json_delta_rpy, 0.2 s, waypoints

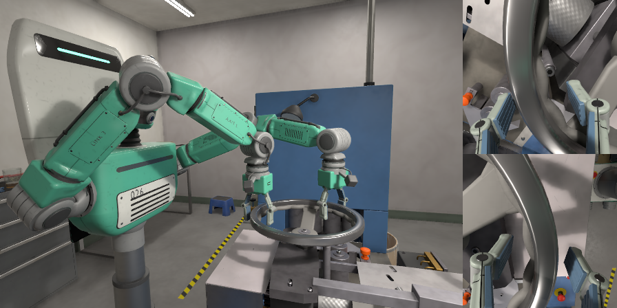R 457 36 1151, 0 0 -100, -97 26 0, 60. L 661 132 1151, 0 0 -100, -70 -71 0, 60. Base. Camera 641 -700 1444, -33 93 -13, 94 33 -4

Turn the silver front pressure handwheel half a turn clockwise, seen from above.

{"right": {"position": {"x": 0.4, "y": -14.5, "z": 13.4}, "rotation": {"roll": 0.2, "pitch": 0.0, "yaw": 8.9}}, "left": {"position": {"x": -10.9, "y": 6.2, "z": 12.7}, "rotation": {"roll": 0.0, "pitch": 0.1, "yaw": 8.8}}, "base": {"forward": -0.2, "left": -0.3, "turn_left": 0.0}}
